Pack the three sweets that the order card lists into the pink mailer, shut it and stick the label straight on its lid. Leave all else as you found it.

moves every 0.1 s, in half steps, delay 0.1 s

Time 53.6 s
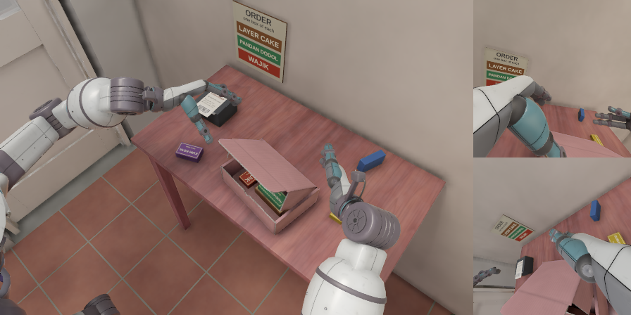C555 R526686368416529547555547569035t573628592i538677620m506689626e506711235 L480673405568566468446515417119t522514652i530370653m506370654e338702440

R478530543484470485500 L542478475530514516500
R478530543486468486500 L545482476529514515500
R476528543486468486500 L545484476529514515500
R476530543484468485500 L545488476530514516500
R476532543484468485500 L545490476530516516500
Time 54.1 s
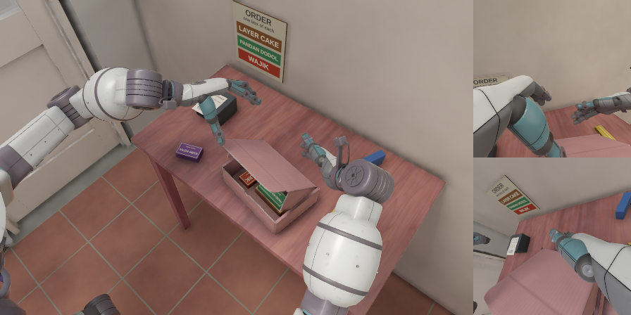C555 R520695378411543515539552576035t573628592i538677620m506689626e509704256 L491668399553582481433528431119t522514652i530370653m506370654e358691441

R476538543484468487500 L547494478530516516500
R479546536487474488500 L547494478531514514500e560454490
R489554521493486492500 L546496476531514514500
R493546503499494496500 L544502475529514515500
R488524490 L545514472530514516500
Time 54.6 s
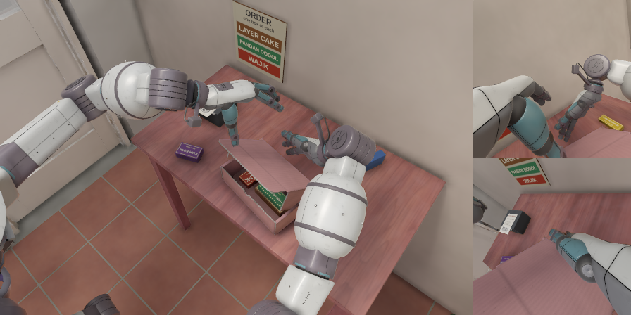C555 R515707387416552487525559577035t573628592i538677620m506689626e507698275 L503667394539592500420533450119t522514652i530370653m506370654e375679438

R482504486 L525532469523512515500
R482498486 L489554466511506513500
R486498491 L463572465500502511500e486524503
R492500497 L457580465495500510500
L461586470495500510500
